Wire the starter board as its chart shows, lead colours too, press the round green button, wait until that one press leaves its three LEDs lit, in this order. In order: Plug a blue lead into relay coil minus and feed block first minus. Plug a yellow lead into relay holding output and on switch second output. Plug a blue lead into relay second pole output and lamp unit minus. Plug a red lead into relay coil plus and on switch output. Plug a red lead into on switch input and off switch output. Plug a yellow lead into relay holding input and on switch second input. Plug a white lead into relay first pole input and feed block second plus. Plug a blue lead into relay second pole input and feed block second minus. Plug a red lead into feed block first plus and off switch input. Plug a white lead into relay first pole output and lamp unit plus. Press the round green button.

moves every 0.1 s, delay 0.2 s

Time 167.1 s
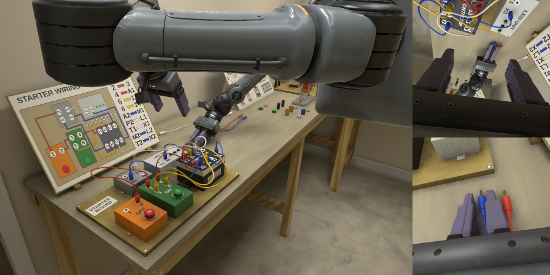C526 R487629497446550432421500562011e582539538 L479570436522586545410500544075e469509331

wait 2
R500495500501500499500
R499486500502500497500
R497472499502501494500
R496460498500503490500
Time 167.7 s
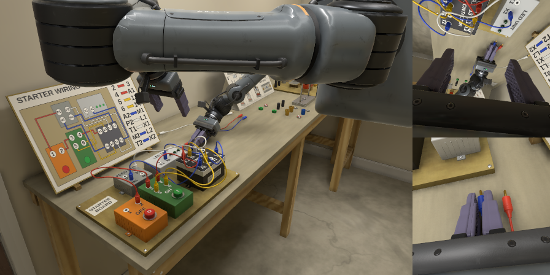C526 R487628497447551432421500562011e582536539 L479570436522586545410500544075e469509331

R493449495497506487500e504465508
R490443492493508484500
R487442491491510482500 L500500500
R486442490490512480500
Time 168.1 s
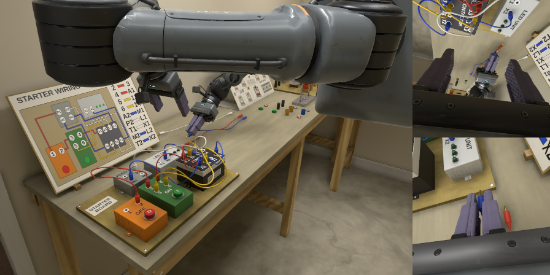C526 R485608496451558435427514567011e584522542 L479570436522586545410500544075e469509331

R486441490490512479500
R486441490490512480500
R486442490490512480500 L500500503
R487443489490512480500e485474493 L499501506
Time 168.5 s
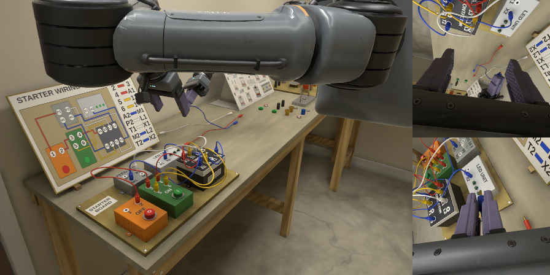C526 R479582491458562434449544574011e582512542 L479570436522586545410500544075e469509331

R487446491491511482500e485476493 L498502516
R489452492493509485500 L498503527
R493461495495506490500 L497503536
R496469497497503494500 L496504542
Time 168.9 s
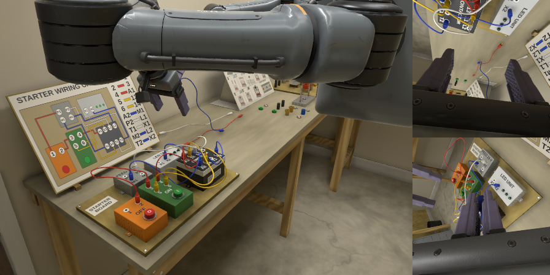C526 R474560487463564432475563573011e577504540 L478570440522586545410500544075e469509335

R498474498499502497500 L496505544
R499477500 L496506542499499500500
R500477500 L497510534
R500473500499500500500 L498515526
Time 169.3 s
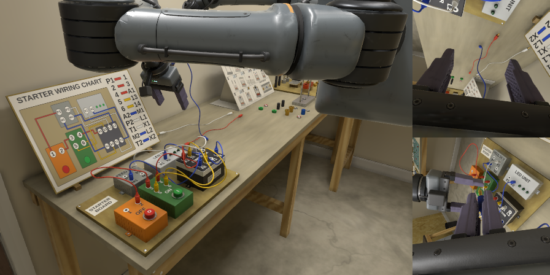C526 R472544486466565432487569571011e574497537 L476573460522587545410500544075e467510357

R500465499 L498520517
R499455500 L499524511
R500449500 L499525507
R500449500 L499523505e501509506
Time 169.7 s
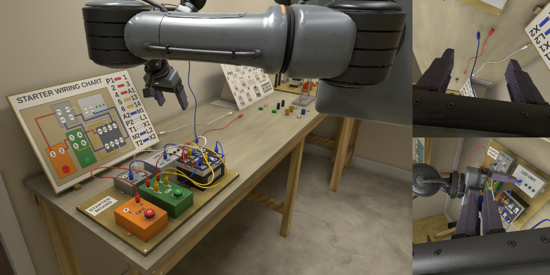C526 R472533486466564431488570571011e574493536 L475579470522587544410501544075e468512365

R500460499 L500517504
R500474500 L499511503
R500488500 L499506501
R500496500
